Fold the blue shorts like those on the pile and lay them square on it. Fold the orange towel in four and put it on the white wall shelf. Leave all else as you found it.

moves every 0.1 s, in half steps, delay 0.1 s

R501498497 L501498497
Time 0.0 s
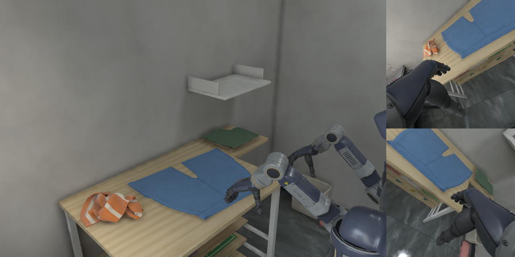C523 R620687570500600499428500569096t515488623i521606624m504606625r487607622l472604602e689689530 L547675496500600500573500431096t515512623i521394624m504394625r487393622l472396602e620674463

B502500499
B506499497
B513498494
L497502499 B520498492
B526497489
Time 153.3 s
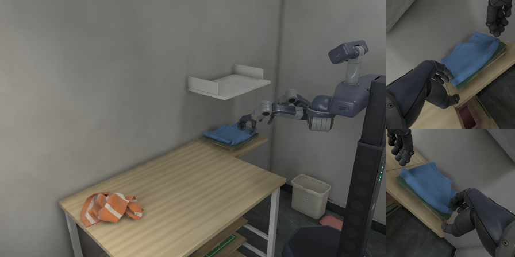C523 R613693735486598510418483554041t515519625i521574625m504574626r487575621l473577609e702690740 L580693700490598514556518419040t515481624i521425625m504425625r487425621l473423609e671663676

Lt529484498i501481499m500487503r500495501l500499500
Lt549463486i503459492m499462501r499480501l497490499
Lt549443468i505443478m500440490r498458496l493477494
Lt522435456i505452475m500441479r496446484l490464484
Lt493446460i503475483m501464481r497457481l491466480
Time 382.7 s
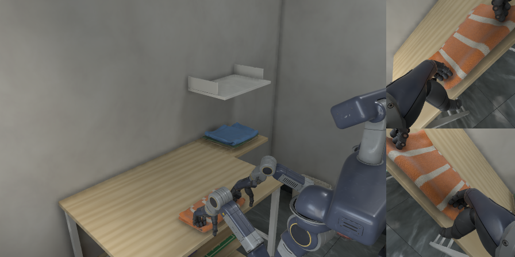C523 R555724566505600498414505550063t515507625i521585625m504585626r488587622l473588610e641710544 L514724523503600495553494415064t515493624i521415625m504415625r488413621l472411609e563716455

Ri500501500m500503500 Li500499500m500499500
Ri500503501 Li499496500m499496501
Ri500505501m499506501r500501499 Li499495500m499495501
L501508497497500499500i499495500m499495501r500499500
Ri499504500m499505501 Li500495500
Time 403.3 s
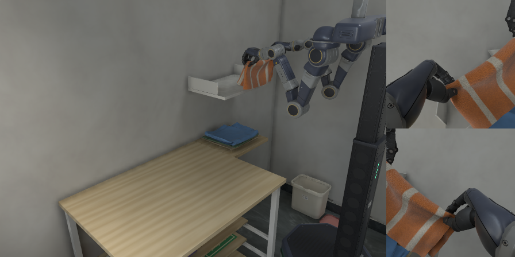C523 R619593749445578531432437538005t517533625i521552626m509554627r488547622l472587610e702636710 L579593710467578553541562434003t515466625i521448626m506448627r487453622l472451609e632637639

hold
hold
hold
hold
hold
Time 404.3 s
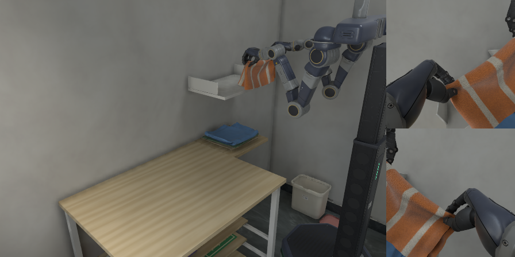C523 R619593749445578531432437538005t517533625i521552626m509554627r488547622l472587610e702636710 L579593710467578553541562433003t515466625i521448626m506448627r487453622l472451609e632637639

hold
hold
hold
hold
hold
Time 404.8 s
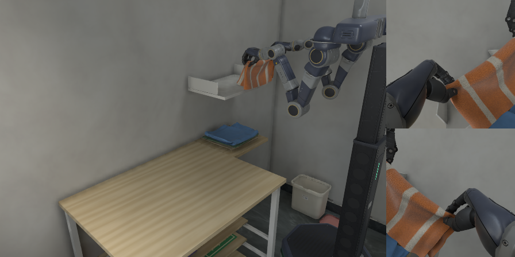C523 R619593749445578532432437538005t517533625i521552626m509554627r488547622l472587610e702636710 L579593710467578553541562433003t515466625i521448626m506448627r487453622l472451609e632637639

hold
hold
hold
hold
hold
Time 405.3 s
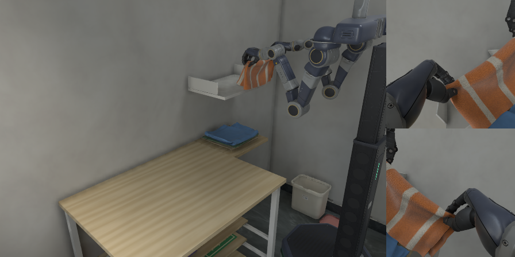C523 R619593749445578531432437538005t517533625i521552626m509554627r488547622l472587610e702636710 L579593710467578553541562433003t515466625i521448626m506448627r487453622l472451609e632637639

hold
hold
hold
hold
hold
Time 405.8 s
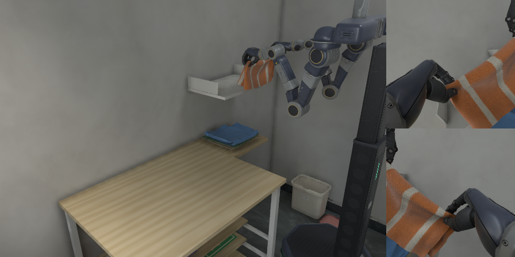C523 R619593749445578532432437538005t517533625i521552626m509554627r488547622l472587610e702636710 L579593710467578553541562433003t515466625i521448626m506448627r487453622l472451609e632637639

hold
hold
hold
hold
hold
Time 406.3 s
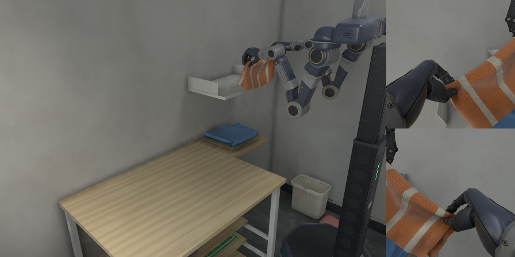C523 R619593749445578532432437538005t517533625i521552626m509554627r488547622l472587610e702636710 L579593710467578553541562433003t515466625i521448626m506448627r487453622l472451609e632637639

hold
hold
hold
hold
hold
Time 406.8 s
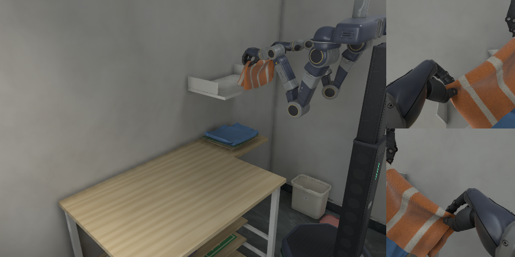C523 R619593749445578532432437538005t517533625i521552626m509554627r488547622l472587610e702636710 L579593710467578553541562433003t515466625i521448626m506448627r487453622l472451609e632637639

R501492497 L502492499
R499486498501500502500 L500486500501500502500
R498482501 L497482499503500501500
R498482501501500502500 L497482499503500501500
R497480502 L496480501
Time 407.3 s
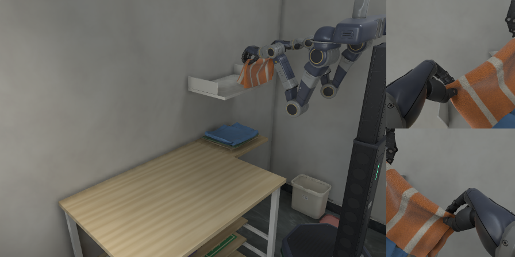C523 R618590750445577532433436538005t517533625i521552626m509554627r488547622l472587610e699635712 L579590710467577554541564434003t515466625i521448626m506448627r487453622l472451609e630635641

R494480502501502502500 L494480502502500503500
R492484503 L492482503504500502500
R491486504502500503500 L492488505504500502500
R490490507 L487490506504500502500
R487494509501500504500 L486494507504500502500
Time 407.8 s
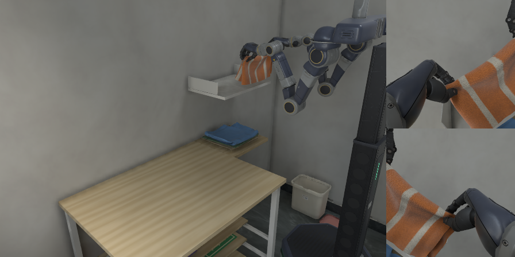C523 R615586751443575533435434537005t517533625i521552626m509554627r488547622l472587610e696633715 L576586712465575556539566436003t515466625i521448626m506448627r487453622l472451609e628634644

R481494510502502506500 L481494510504500502500
R476494511503502505500 L474496515505500504500
R471496514503500505500 L468496516507502503500m499516491
R466496518504500507500 L463496517507502503500
R463496520504502507500 L458496520505500504500
